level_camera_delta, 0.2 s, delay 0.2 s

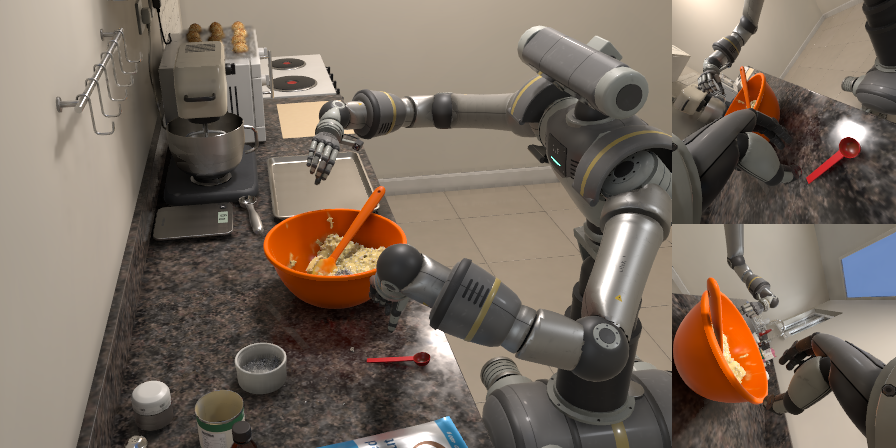R -51 671 1499, -36 71 -61, 20 -57 -79, 45, tips 13 10 104, 18 68 105, 3 68 105, -11 68 103, -23 70 92. L 79 761 1091, -13 99 8, -5 7 -100, 31, tips 12 -18 105, 20 -61 106, 5 -61 105, -8 -34 55, -18 -33 50. Camera 1769, -1 46 89, 100 3 0

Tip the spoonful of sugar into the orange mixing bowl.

R491469540500500500501t500500500i500500500m500499500r500500500l500500500 L501453500517500525499t500500500i500501500m500500501r500500500l500500499
